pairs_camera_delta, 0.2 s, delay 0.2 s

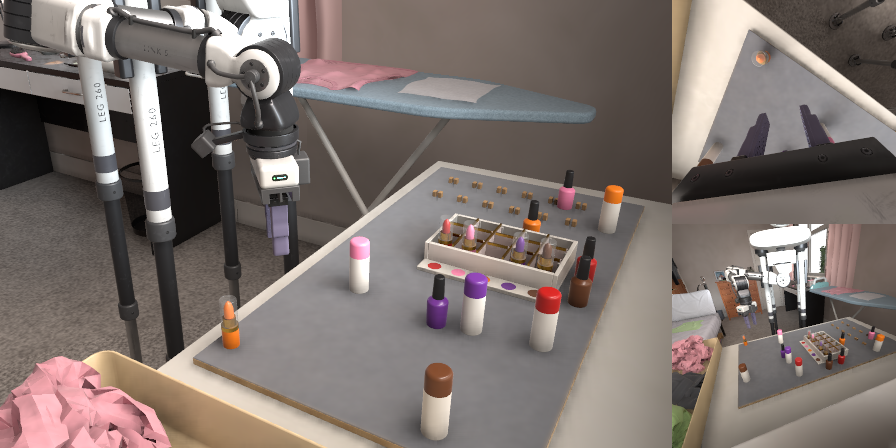R -79 17 853, 1 90 43, -24 -42 88, 44. Base. Camera 540, 0 -90 -43

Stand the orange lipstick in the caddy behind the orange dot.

position x=-64 y=+39 z=-23 rotation rx=-0.1 ry=+0.0 rz=+0.2
